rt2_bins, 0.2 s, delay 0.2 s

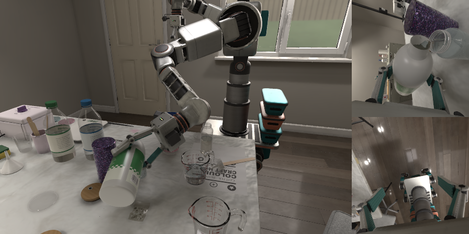R 418 26 361, 0 0 -100, 0 -100 0, 144. L 302 917 126, 62 68 -39, -28 -27 -92, 79. Camera 12 1348 473, 28 -88 -39, -95 -30 -2

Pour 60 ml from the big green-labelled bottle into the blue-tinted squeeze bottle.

0 128 128 128 128 128 128 0 128 128 128 128 128 128 132
